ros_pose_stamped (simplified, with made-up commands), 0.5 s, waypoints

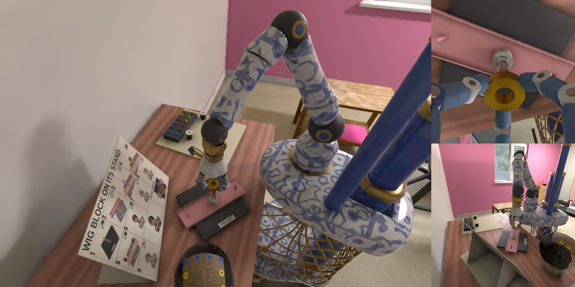R 307 297 137, 0 0 -100, -53 -85 0, 33, tips 0 -23 146, 22 13 146, -22 13 146. Base. Camera 51 697 823, 37 -59 -71, -84 -55 2
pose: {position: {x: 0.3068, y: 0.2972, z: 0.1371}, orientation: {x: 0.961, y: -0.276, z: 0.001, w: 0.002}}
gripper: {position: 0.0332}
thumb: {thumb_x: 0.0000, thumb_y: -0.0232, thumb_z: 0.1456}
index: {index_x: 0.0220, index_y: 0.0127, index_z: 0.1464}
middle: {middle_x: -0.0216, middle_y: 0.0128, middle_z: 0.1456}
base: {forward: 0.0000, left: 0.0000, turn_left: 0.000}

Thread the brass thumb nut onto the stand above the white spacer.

pose: {position: {x: 0.3061, y: 0.2992, z: 0.1314}, orientation: {x: 0.964, y: -0.267, z: 0.001, w: 0.003}}
gripper: {position: 0.0186}
thumb: {thumb_x: 0.0000, thumb_y: 0.0042, thumb_z: 0.1309}
index: {index_x: -0.0124, index_y: -0.0088, index_z: 0.1204}
middle: {middle_x: 0.0121, middle_y: -0.0055, middle_z: 0.1226}
base: {forward: -0.0001, left: 0.0001, turn_left: 0.000}
